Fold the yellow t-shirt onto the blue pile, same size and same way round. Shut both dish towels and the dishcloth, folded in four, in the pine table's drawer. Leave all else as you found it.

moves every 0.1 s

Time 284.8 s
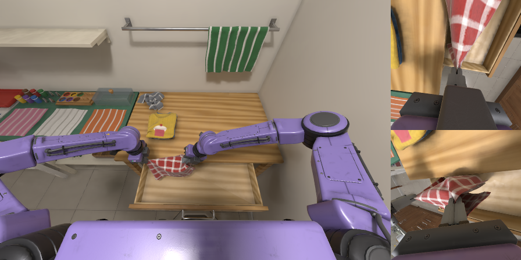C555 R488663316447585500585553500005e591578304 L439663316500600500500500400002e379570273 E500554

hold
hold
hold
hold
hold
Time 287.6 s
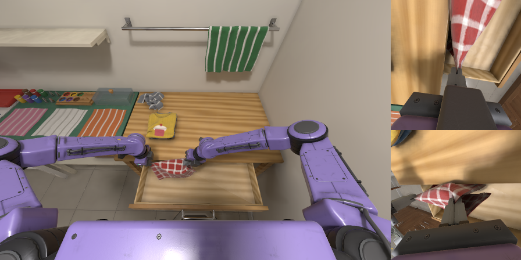C555 R488680318447585500585553500005e587588304 L439680318500600500500500400002e383575280 E500554

R500523472e499517496 L499524472
R500524471e500520495 L500524471
R500525470e501523493 L499524471
R500524471e501524492 L500524470
R500523472e502525490 L500523471
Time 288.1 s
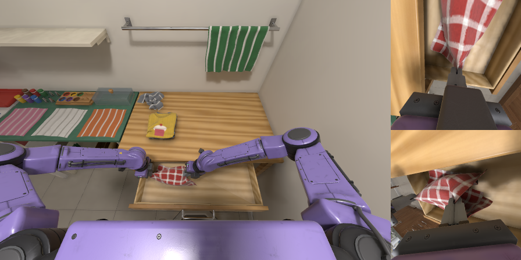C555 R488689307447585500585553500005e587596302 L439689307500600500500500400002e382579279 E500554

R500522473e502525489 L500522472
R501521473e502524489 L500521473
R501521473e502524488 L500521474
R501521474e502524487 L500521474
R500521475e501523487 L500520474
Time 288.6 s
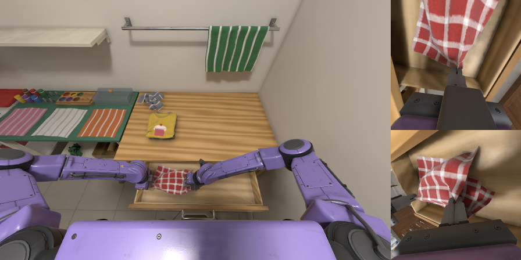C555 R488698296447585500585553500005e588606297 L439698296500600500500500400002e382584278 E500554

R500520476e501522486 L500520474
R500519476e500521486 L500519476
R500515479e501518488 L500516480
R501512484e500513491 L499511485
R501507491e500508495 L500506490
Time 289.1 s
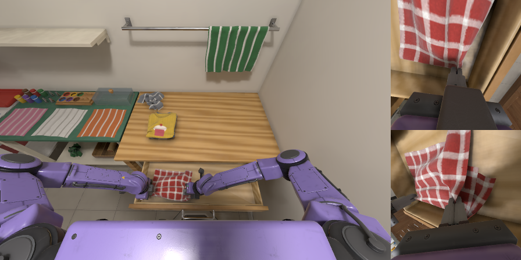C555 R488706287447585500585553500005e588614292 L439706287500600500500500400002e383589277 E500554

Re500503497 L500503495
hold
hold
hold
hold
R500495503500500499500 L499495503
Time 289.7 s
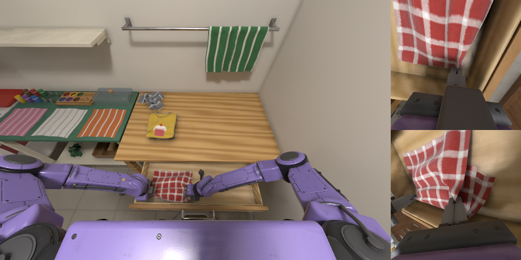C555 R488707286447585500585553500005e588615291 L439707286500600500500500400002e383590277 E500554

R500490507500500497500 L499489507
R500482512500500496500 L500481513
R500476516500499495500 L500476517e494488495
R500471519500499494500 L500472519
R500469520500499494500e496473517 L500470520
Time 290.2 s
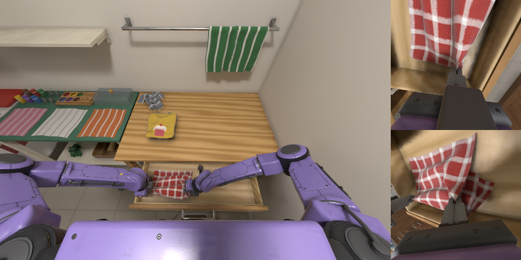C555 R488700291451587500587549500005e587608296 L439700290500600500500500400002e381586275 E500554

R500467520500500494500 L500468521
R501467521500500494500 L500467521
R502465521500500495500 L501466521
R502465521499500495500 L501464521
R502463521499500495500e500470510 L501463521
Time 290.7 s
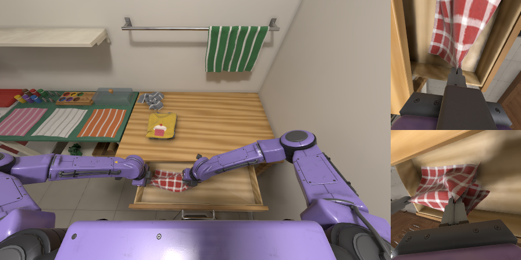C555 R488686299458591500591542500005e586596302 L439686299500600500500500400002e379579273 E500554

R502462521500500495500 L501462521
R502460521500500495500 L502461521
R503460521500500495500 L503460522
R503458522500500495500 L503458522e499487497
R503457522 L504457522
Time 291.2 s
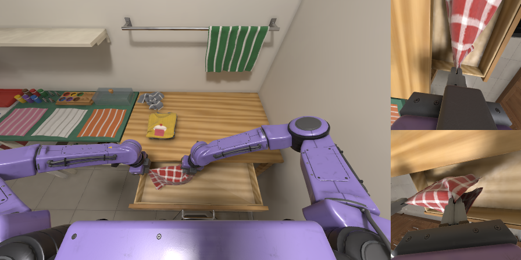C555 R489670308464593500593536500005e585583305 L440670308500600500500500400002e378572272 E500554

R505453521e509470500 L505453521
R507449520e512472498 L507449520
R511447520e515473495 L510447520e501487501
R513449521e516475494 L513449521e507480508
R515457523e516480493 L515457523
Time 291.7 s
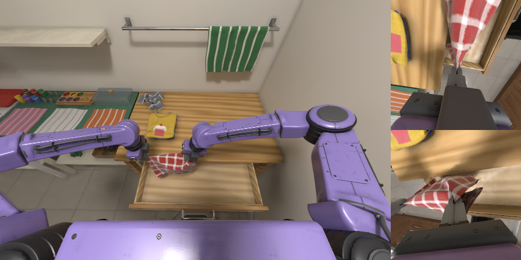C555 R492650316465594500594535500005e590572304 L443650316500600500500500400002e378566272 E500554

R518467525e514485493 L517467525
R522477529e517493492 L521477529
R526484533 L526484533
R532489537500500499500 L531488538
R536492540 L535491541
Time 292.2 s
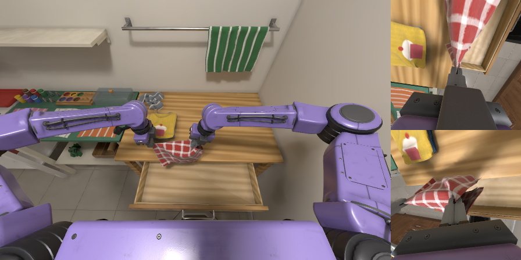C555 R501640328465594500594535500005e597569301 L452640328500600500500500400002e387559282 E500554

R538494541 L538494542
R539496541 L539497541
R540498539e514507492 L541499539e542503532
R542500538 L541501538
R541502537 L540503537
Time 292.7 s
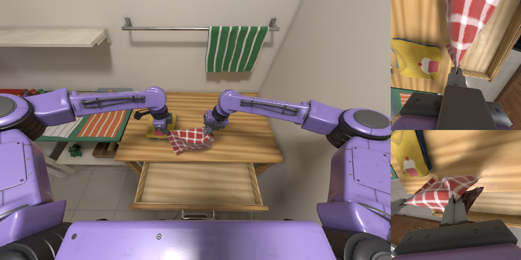C555 R517638344466594500594534500005e603570298 L468638344499600499500499400002e404557297 E500554

R538504537 L537504538
R529505538 L529505539
R520505540 L520506540
R512506542 L512507542e532517513
R508506542 L507508543e532520512
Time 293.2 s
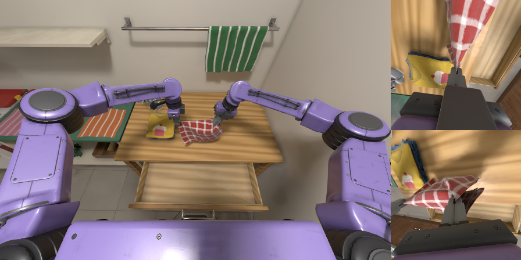C555 R528640360465594500594535500005e601572299 L479639360500600499500499400002e421561305 E500554

R505506536 L504507537e528520510
R503505528 L502506529
R502502517 L500504518
hold
hold
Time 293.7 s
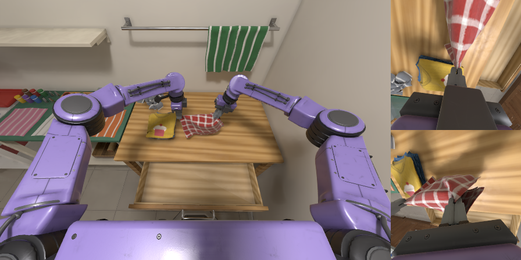C555 R529641371466594500594534500005e594575302 L481641371500600500500500400002e429567307 E500554

hold
R500500500
hold
L500500500
R500500500
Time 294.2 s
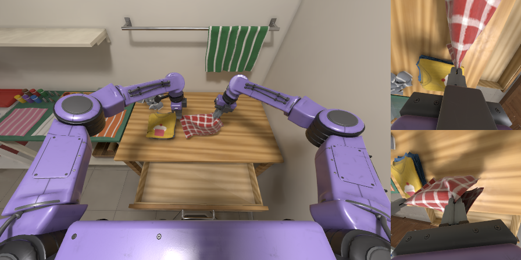C555 R529641371466594500594534500005e594575302 L480642371500600500500500400002e429567307 E500554

Re498492502
Re496483501
Re494478502
Re494481502
hold
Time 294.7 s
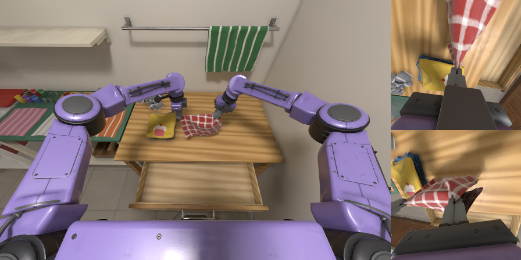C555 R529641371466594500594534500005e593569303 L481642371500600500500500400002e429567308 E500555

hold
hold
R501500500
hold
hold
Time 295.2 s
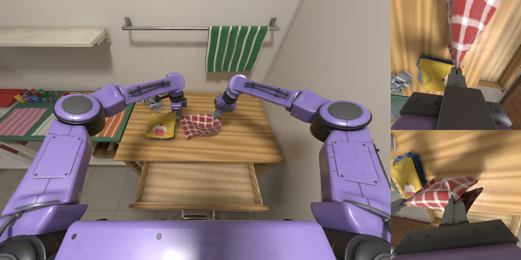C555 R529641371466594500594534500005e592568303 L481641371500600500500500400002e429567308 E500554

hold
hold
hold
R501504498 L500505498
R500510496 L500510496
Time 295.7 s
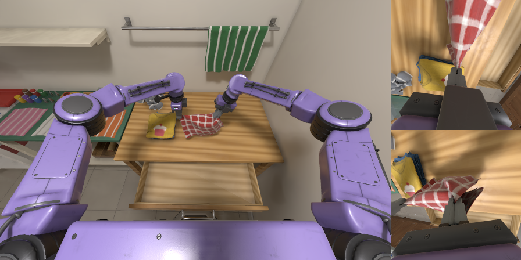C555 R529641371466594500594534500005e592568303 L481642371500600500500500400002e429567308 E500554

R500517492 L499517492
R500522488 L499521489
R500523484 L499523485
R500524481 L500523481
R500523477 L500523476
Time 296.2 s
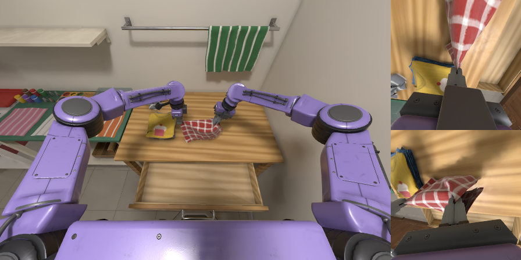C555 R529650367466594500594534500005e595570302 L480650367500600500500500400002e427569307 E500554

R501522473 L500522472
R501521469 L499522470e485504497
R500521467 L499521468e484503496
R500521467 L500521467e485504496
R500521467 L500521467e487502496
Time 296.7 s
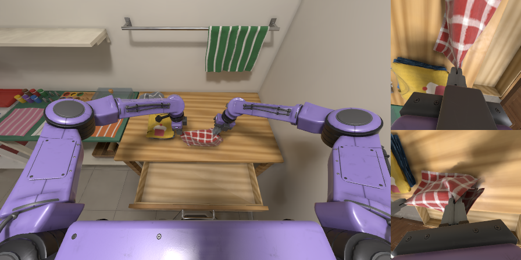C555 R529659355466594501594534500005e600571299 L481659355500600500500500400002e421570306 E500554

R500521468 L499521467e489504497
R500521468 L499521468
R500521469 L500521469
R501522470 L500522470
R500522470 L500522470
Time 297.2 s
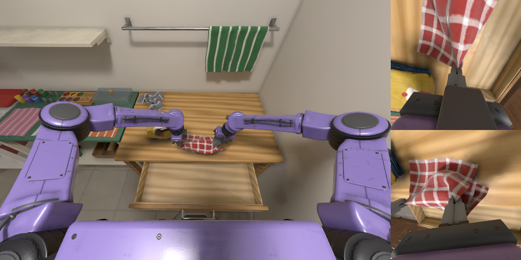C555 R529668342466594500594534500005e604572297 L481668342500600500500500400002e418571305 E500554

R501522470 L500521470
R500521469e506506496 L499520469e495507499
R500520469 L499519469e495507499
R500519468 L499519468e496507498
R500518468 L499519468e498508499
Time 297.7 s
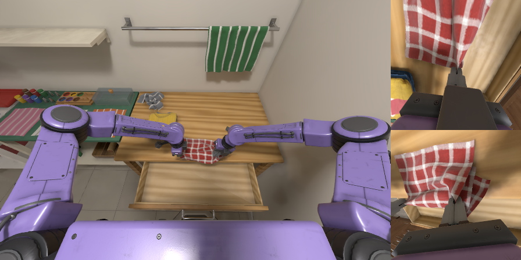C555 R529676330466594500594534500005e606574296 L480676330500600500500500400002e416574304 E500554

R500517467 L500518467
R501516468 L500516468
R501514472 L500513472
R500510479 L499510478
R500506487 L500506487
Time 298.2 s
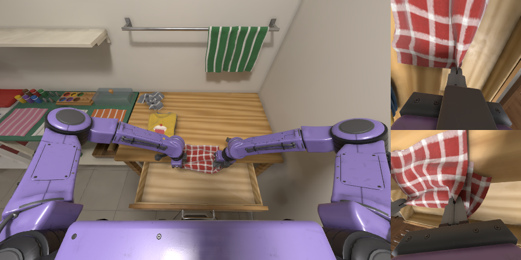C555 R529683318466594500594534500005e607576295 L481683318500600500500500400002e416576304 E500554

hold
L500501498
hold
hold
R500500499501500497500 L499500499501500500500
R500500498503500495500 L499499499502500500500
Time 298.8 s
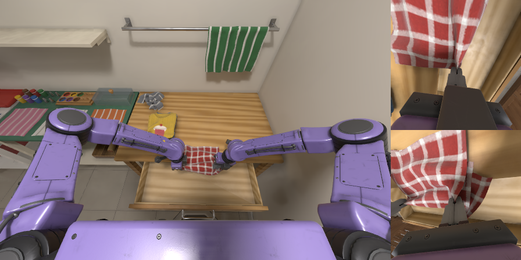C555 R529684316466594500594534500005e607576295 L481684316500600500500500400002e416576304 E500554

R500500497505500491500 L499499498504500500500
R500500496507501488500 L500498497505500500500
R500500496509501486500 L500499496506500500500
R500500496510501486500e483499511 L500499495506500500500
R501500497511501488500e487503508 L499499495506500500500
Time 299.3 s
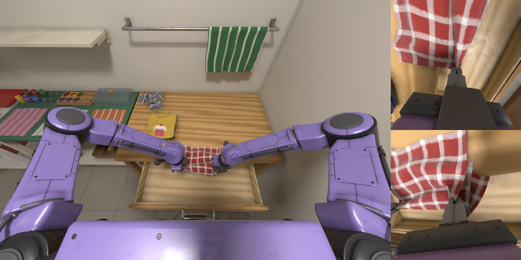C555 R529684315481598510598519502005e601573299 L481683315500600507500507400002e416575304 E500554

R501500496512501491500 L499499495506500500500
R501499496514501494500 L499499495505500500500
R501499496516501496500 L500500495505499500500
R501500496517501497500 L500500495505499500500
R500501496517501498500 L500500495506500500500
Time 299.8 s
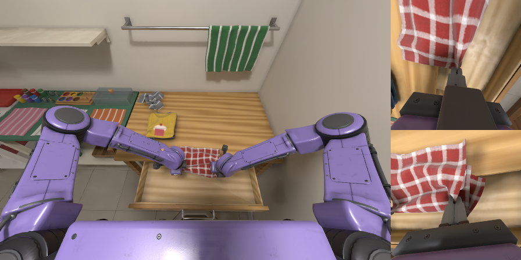C555 R529683313489595529599510503005e599576300 L481682313500599515500515401002e416574304 E500554

R500500496517501498500 L499500495506500500500
R500500495517501498500e501523497 L499500494506500500500
R501500494517501498500e500525496 L499500494505500500500e499506501
R501501493517501499500 L500500493505500500500
R501501492517500500500 L499500493506500501500
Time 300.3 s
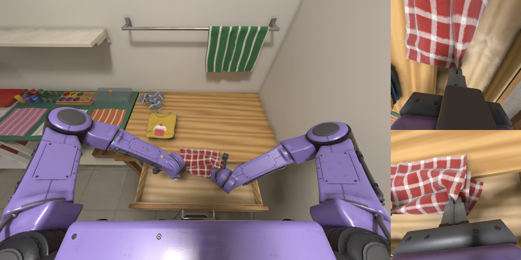C555 R529683312492586550600507504005e599585299 L481683311501597522500522403002e415576304 E500554

R501501492517499500500 L499500492507500501500
R501501491517498500500 L499500491508500501500
R501501490516498501500 L499500491508500500500
R501501489516498501500e494524495 L500500490508500500500
R501501488516499502500e489522498 L500500489509500500500
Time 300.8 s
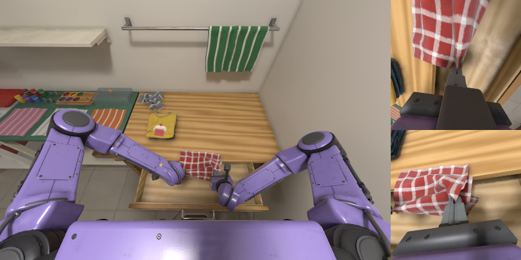C555 R529683308489572569599508508005e598594297 L480683308500595532500532405002e416578304 E500554

R501501487517499501500e484522500 L500501488509500500500
R501501487516498501500e483521500 L499500488508500500500
R501501488514498501500e485518499 L499500490507500500500
R501501491511499501500e489515499 L500500492505500500500
Re493509499 L500500494
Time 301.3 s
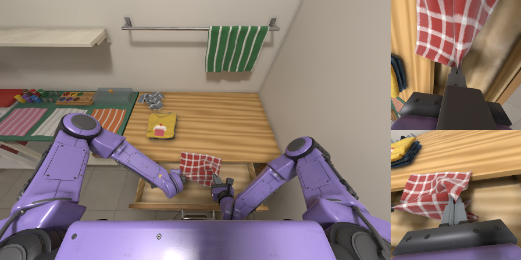C555 R529683303485556582599508512004e592602297 L481683303500591542500542409002e418582305 E500554

R501501497
L499500499501500500500
hold
hold
R501500500
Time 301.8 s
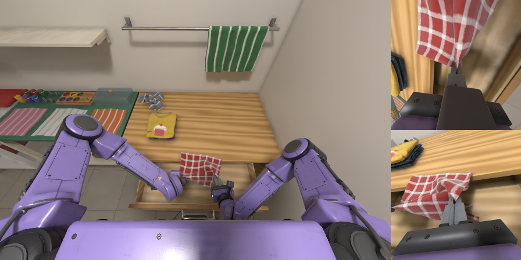C555 R529683303485553583599508513004e591603297 L480683303501590544500544410002e419583305 E500554

hold
R501498501498500499500 L500498501499500500500
R501495503495501499500e498485508 L500495503498500500500
R501491507490501499500e495469515 L500491506496499500500
R500486509485502498500e492457518 L499487509494499500500
R500484512482502497500 L499485512492500500500
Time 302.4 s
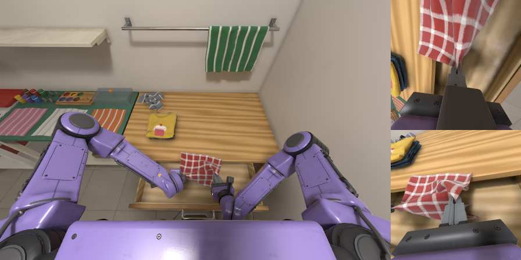C555 R529681304486560578599509511004e590596301 L480681304500592540500540408002e417580305 E500554

R501483512480503497500 L500483513491500500500
R501483513480503497500 L500484514491500500500
R501484514480503497500 L500484514491500500500
R501485515480502498500 L500485515491500500500
R501486516479502498500 L500486516491500500500
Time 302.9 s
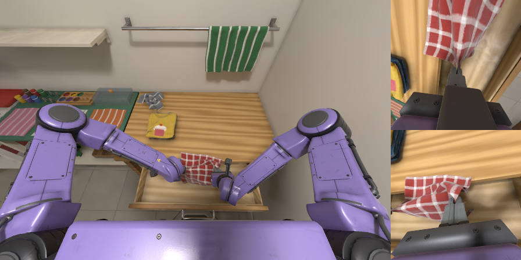C555 R529675310491580560600507506005e590574304 L480674309500596529500529404002e414571304 E500554

R501486518479501499500 L500487518491500500500
R500486521479500500500 L500487521491500500500e495488497
R501487523479500501500 L500486523491500500500e495491497
R500487524479500502500e500464492 L500487523490500500500e495494496
R500488523479500502500 L500488522490500500500
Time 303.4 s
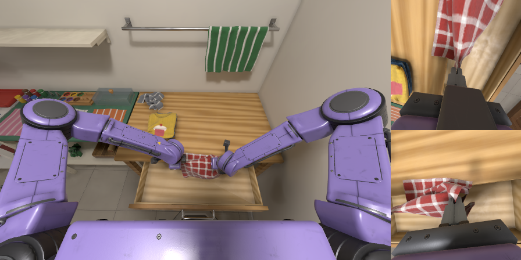C555 R530670318491594534600509503005e592557302 L481670317500599516500516401002e412567303 E500554

R500490521479500502500 L499490519491500500500
R499494517481499503500 L499494514491500500500
R499500512483499506500 L499501507492500500500
R499510507485499509500 L500511501493500500500
R500521503487499511500 L500521498494500500500
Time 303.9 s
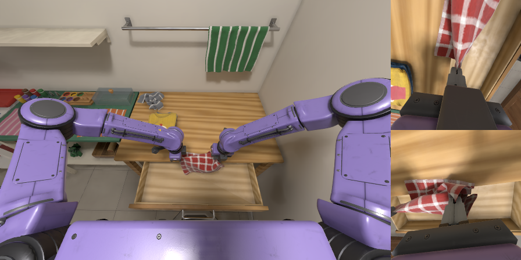C555 R529668324485598509599515501004e592552300 L481668322500600504500504400002e413567303 E500554

R501528499490499511500 L501527494495500500500
R502529495494500508500 L500529491e505520503
R502528490497500506500 L500528485
R501526484 L499527479
R500525478500500502500 L499526474
